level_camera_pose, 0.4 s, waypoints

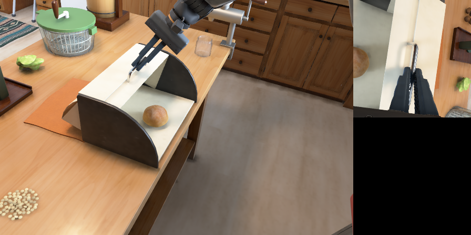R -71 490 836, -59 80 -5, -78 -55 30, 8. Camera 702, 7 64 77, 99 -10 0
R482623459441580495422445530008

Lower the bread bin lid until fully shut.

R492624455440580495423444530007
